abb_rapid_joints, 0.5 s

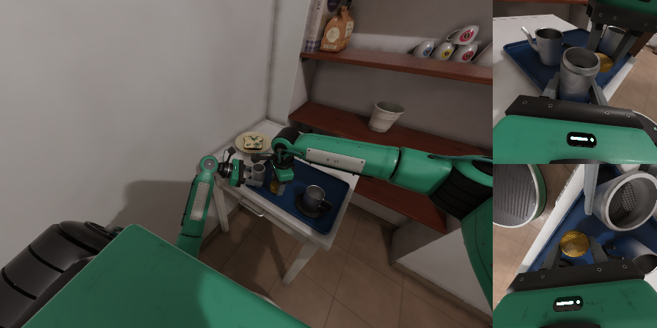R joints 90 4 -98 87 -90 82 -42, 540 102 56, 0 0 -100, 82 58 0, 54. L joints 10 5 14 112 70 -90 125, 561 188 42, 41 -85 -33, -90 -44 0, 54. Torso joints 513. Base. Camera 129 37 556, 65 31 -69, 43 -90 0
T_ROB_R: MoveAbsJ [90.2,4.2,-98.3,87.2,-89.9,81.8,-42.3], vmax, fine, tool0;
T_ROB_R: g_MoveTo 54.1;
T_ROB_L: MoveAbsJ [9.7,5.3,13.6,111.8,69.8,-89.5,124.7], vmax, fine, tool0;
T_ROB_L: g_MoveTo 54.0;
Set_torso [513.3];
Set_base [0.0,0.0,0.0];

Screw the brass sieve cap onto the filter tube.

T_ROB_R: MoveAbsJ [97.5,11.3,-91.5,99.5,-83.0,88.7,-62.4], vmax, fine, tool0;
T_ROB_R: g_MoveTo 44.1;
T_ROB_L: MoveAbsJ [9.7,5.3,13.6,111.7,69.8,-89.5,124.7], vmax, fine, tool0;
T_ROB_L: g_MoveTo 44.0;
Set_base [-0.1,0.1,0.0];
